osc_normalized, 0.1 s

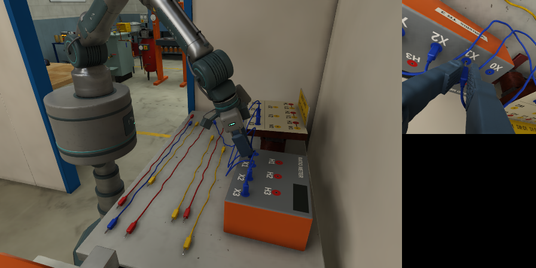R 616 -414 162, 39 5 -92, 4 100 7, 11. Base. Camera 503 -1032 532, -2 89 -46, 100 1 -2

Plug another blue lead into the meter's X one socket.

[0.000, 0.006, 0.000, 0.000, 0.000, 0.000, 0.99, 0.000, 0.000, 0.000]
